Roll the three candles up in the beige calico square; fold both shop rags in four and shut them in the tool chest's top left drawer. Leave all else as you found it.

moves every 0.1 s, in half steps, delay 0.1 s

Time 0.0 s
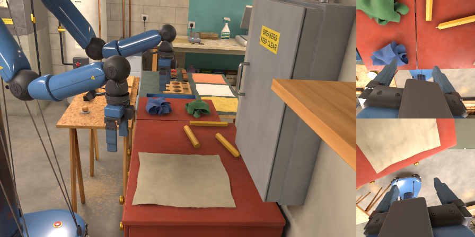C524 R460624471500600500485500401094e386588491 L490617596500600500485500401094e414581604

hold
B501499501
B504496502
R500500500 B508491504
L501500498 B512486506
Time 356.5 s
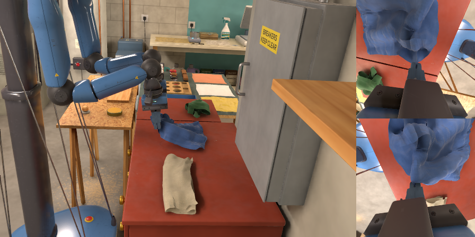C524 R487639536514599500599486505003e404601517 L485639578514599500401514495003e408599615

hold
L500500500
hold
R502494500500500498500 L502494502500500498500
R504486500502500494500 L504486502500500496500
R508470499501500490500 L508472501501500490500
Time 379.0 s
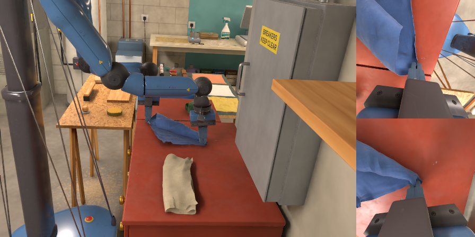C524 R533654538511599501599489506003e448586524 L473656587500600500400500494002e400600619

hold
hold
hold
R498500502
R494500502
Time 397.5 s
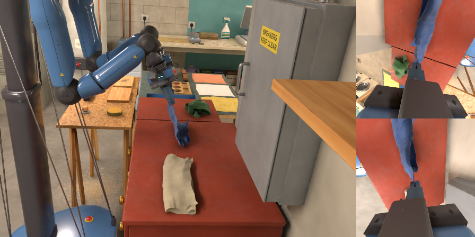C524 R501608534546589503589454506002e410600518 L498608586545589503411545494002e411598614

R520428497502502476500 L524428496502502476500
R516436495503500480500 L518438497503500480500
R512454497501500486500 L512454497501500484500
R506472500499500490500 L506472498499500490500
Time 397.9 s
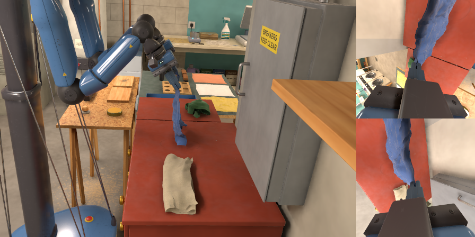C524 R505594533558581503581442504002e413600519 L502594585558581503419559496002e414598612

R502486500 L502486500
hold
L500500500
hold
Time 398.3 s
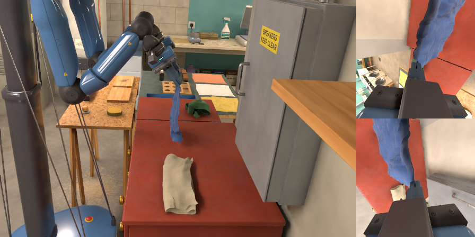C524 R505592533560580503580440505002e413600519 L503593585560580503420560496002e414597611

hold
hold
R500500500
hold
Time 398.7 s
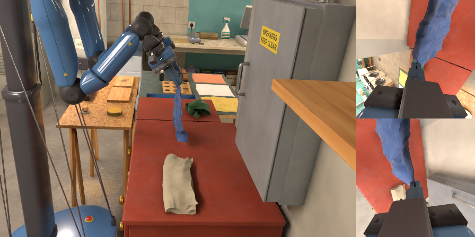C524 R505593533560580503580440505002e413600519 L503593585560580503420560496002e414597611

hold
hold
hold
hold
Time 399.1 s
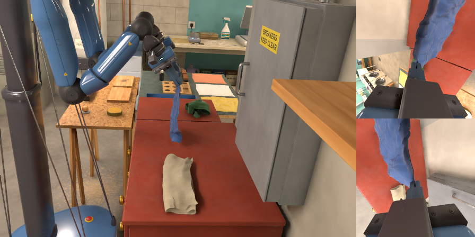C524 R505593533560580503580440505002e413600519 L503593585560580503420560496002e414597611

hold
hold
hold
hold
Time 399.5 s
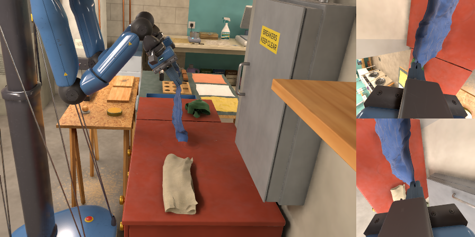C524 R505593533560580503580440505002e413600519 L503593585560580503420560496002e414597611

hold
hold
hold
R492500501 L494500500
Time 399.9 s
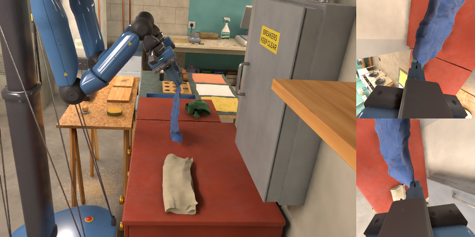C524 R505593533560580503580440505002e413600519 L503593585560580503420560496002e414597611

R484500499 L484500499502500498500
R470498498500500498500 L470498498
R458498497 L458500497
R454506497 L454506497
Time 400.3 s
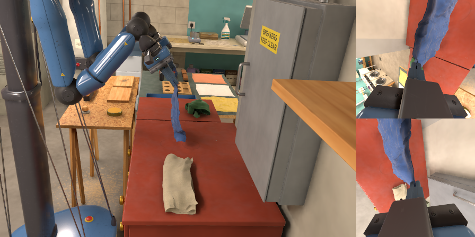C524 R501593533560580503580440505002e409600518 L498593585560580504420560496002e411598612

R458516497500500502500 L456516499500500502500
R472532498501500508500 L472530500499500508500
R488544499501500512500 L488544499499500512500
R506554500499500514500 L506556502499500514500
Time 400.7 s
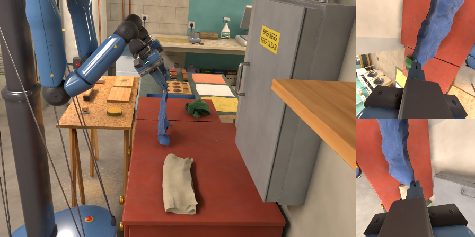C524 R493599532557582503582443505002e399601516 L490599584556583503418556496002e404600616

R518560499499500514500 L518558503499500514500
R526556500499500514500 L526556502499500514500
R530552502499500512500 L530554502499500512500
R532550502499500512500 L532552502499500510500
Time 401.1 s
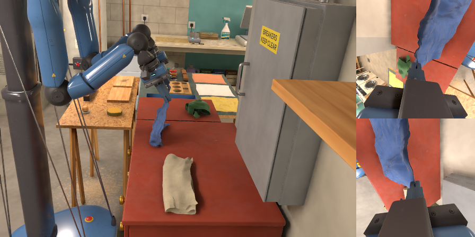C524 R498612532547588503588453505002e403601516 L495612585547588503412547495002e406600616

R534550502501500512500 L534548502499500510500
R534550502501500510500 L536548501499500512500
R536550501499500510500 L536550503499500512500
R538548501499500510500 L536548503501500510500
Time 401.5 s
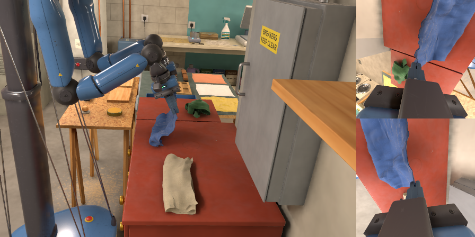C524 R506623533540592502592460505002e410600518 L503623585539592502408539495002e412598614

R538546503499500510500 L538546501501500508500
R538546503499500508500 L538546501499500508500
R540544501500500506500 L540544503498500506500
R542544501500500506500 L542542503500500506500
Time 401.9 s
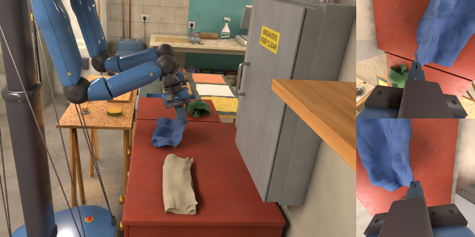C524 R515634533533594502594467506002e419599519 L512634586533594502406533495002e420596612

R542542503500500506500 L542542503500500506500
R544542503500500506500 L544542503498500506500
R544540503 L544542503
R546536503498500504500 L546536503500500504500
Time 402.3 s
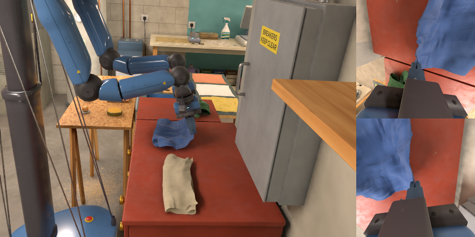C524 R524642534529596502595471505002e427596520 L521642586529596502405529495002e427593611

R550532502 L550532502
R554526504 L554526502
R554524504 L554522502500502500500
R550518502 L550518502
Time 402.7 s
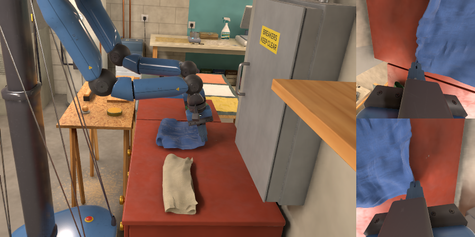C524 R537650534528596501596472506002e441590522 L534650587527596502404528495002e442585608

R542514501 L544516503
R530510502 L530510502
R518506501 L516504501
L506500502
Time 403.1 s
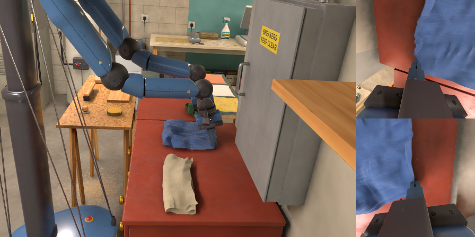C524 R544653535528596501596472506002e448586523 L541653587527596502404528496002e449579607

R500498500
hold
hold
R500500500500500502500 L500502500500500502500
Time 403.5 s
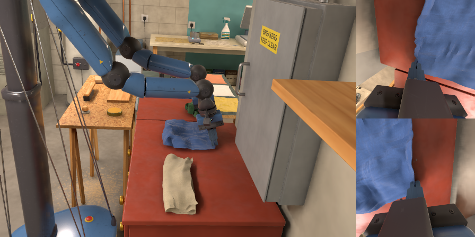C524 R544653535528596501596472506002e449585523 L541653588528596502404528495002e450578607

R502502500500500504500 L502504500
R502504500500500504500 L502504500498500504500
R502506500500500504500 L500506500
R502504500500502504500 L502504500500500504500
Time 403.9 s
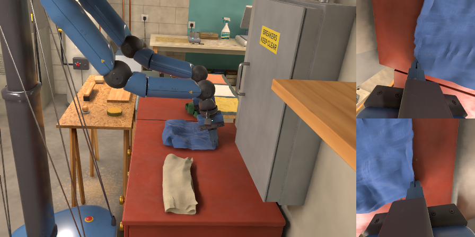C524 R544654535526597502596474506002e451584523 L542654587526597501403526495002e452577607

R500502500
R500502500 L500502500
hold
hold
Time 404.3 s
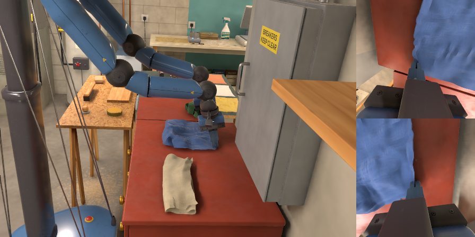C524 R545655535524597501597476505002e453583523 L542655587524597502403524495002e454575606

hold
R498500500500498500523 L500498500500500500523
hold
hold
hold
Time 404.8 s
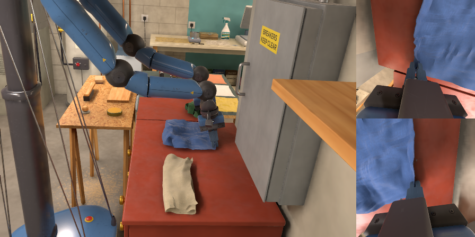C524 R545655535524597502597476506002e452583523 L542655587524597502403524495015e454575606

hold
hold
hold
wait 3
R500494500 L498494500
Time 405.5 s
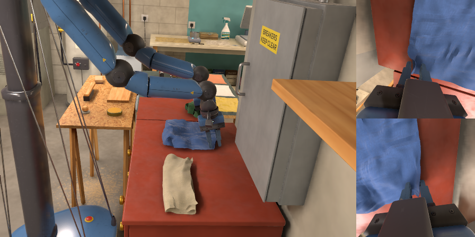C524 R545655535524597502597476506025e452583523 L542655587524597502403524495025e454575606

R500486500500500500503 L498488502500500500503
R498476500500500498500 L498478502500500498500
R498468498500500496504 L498468502500500496505
R498464498 L496464502
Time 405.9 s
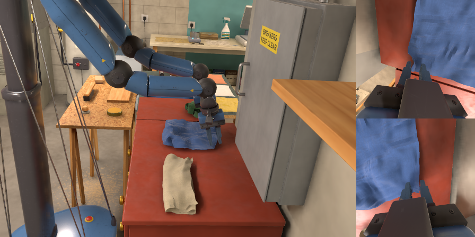C524 R545651535525597502597475506025e452584523 L542651588525597501403525495028e452576607

R498464498500502498505 L496466500500500498500
R498474498500500498500 L498476500500500498500
R498486500500500498500 L500484500
R500494500
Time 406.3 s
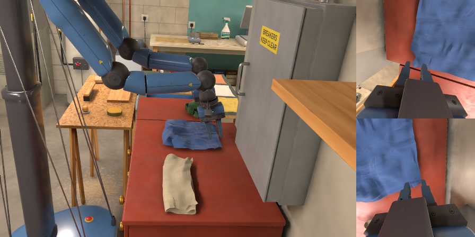C524 R544644534527596501596473505030e449585523 L541644588527596501404527495030e449579608

hold
hold
hold
R490496499 L490496501500500500503
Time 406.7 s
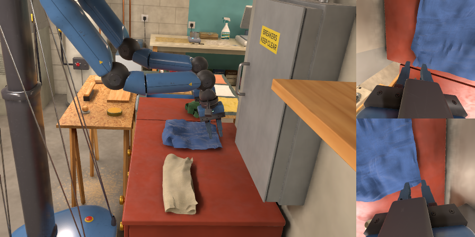C524 R544644534527596501596473505030e449585523 L542644588527596501404527495030e449579608

R480492497500500502507 L480492499500500502507
R464488495500500504500 L462488499500500504500
R447484494500500506514 L450484498500500506511
R435482491499500508500 L434482499501500508500
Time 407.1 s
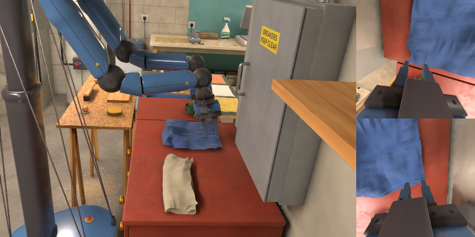C524 R537642533525597502597475505030e443589522 L534642588524597501403524495044e443584609

R427480489499500510519 L426478497499500508505
R423482491499500510500 L424482497499500510500
R423486491499500510500 L424486497501500510500
R423492491501500510500 L424494497501498510500
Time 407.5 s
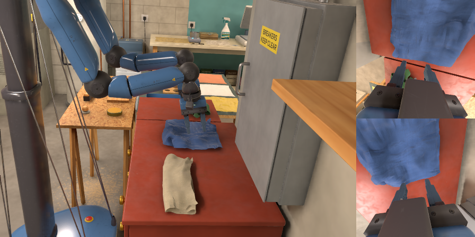C524 R523638532519598501598481505049e435593521 L520638587519598501402519495049e434589610

R423498491501500510500 L421500496499498510500
R421504492499500510500 L421504496499500510500
R421508492499500510500 L421506496501500510500
R429508493499500508500 L429506495501500508500
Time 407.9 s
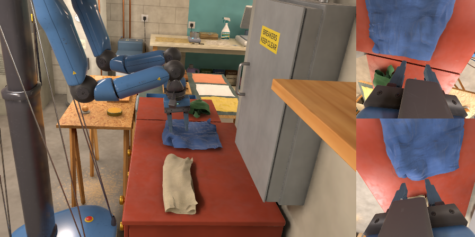C524 R503638529511599500599489505049e420598518 L500638586511599501401511495049e420596613

R441506494501500508500 L440506496499500508500
R460504495500500506500 L458506499
R476502496 L476504500500500504500
R488502499 L490500499
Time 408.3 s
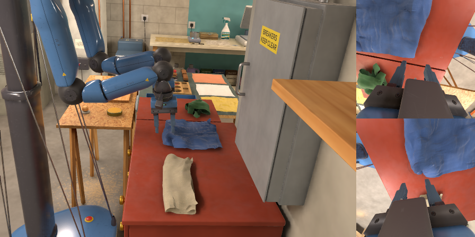C524 R493639528508600500600492505049e412600517 L490639586507600501400507495049e414598614

R498500500500500502500
hold
hold
R500504504 L502504500
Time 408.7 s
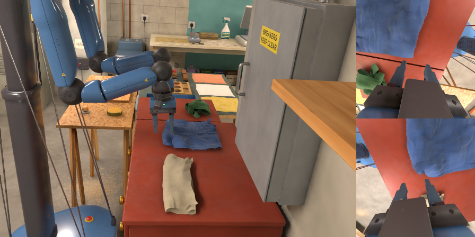C524 R493639528507600500600493505049e412600517 L490639586507600501400507495049e414598614

R501508508 L504508498500502502500
R501514514500500502500 L508516493
R501520520498500504500 L511524489500502504497
R504526526498500506500 L515528489498502504500
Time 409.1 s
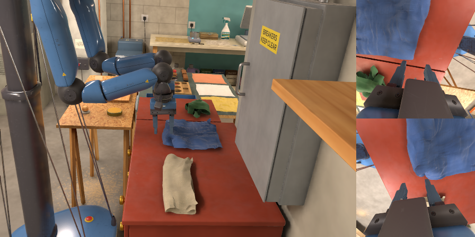C524 R493642531506600500600494505049e413600518 L491642585505600501400505496049e415598614

R504530526500500506500 L517532489498502504500
R502532522500500504500 L513536491500502504496
R501534518500500504500 L510534493500502504500
R501532514 L504530496
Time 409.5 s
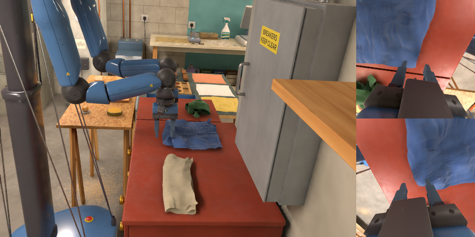C524 R494649536502600500600498505049e415599519 L495650582502600500400502497045e419596612

R501528510500500502500 L502526498500502502500
R500522506 L500518500
R500514502 L500510500
L500506500
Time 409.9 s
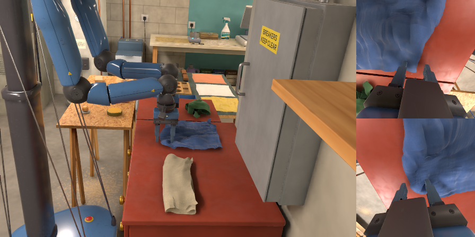C524 R494654538500600500600500505049e416599520 L495655582500600500400500498045e421595611

hold
hold
hold
R500496500500496500500
R500492498500490500497
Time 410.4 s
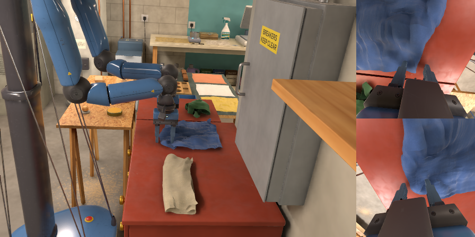C524 R494655538500600500600500505049e416599520 L495655582500600500400500498045e421595612

R500484496500484500500
R498478494500478500494
R497480492500472500500
R499484490500468500500
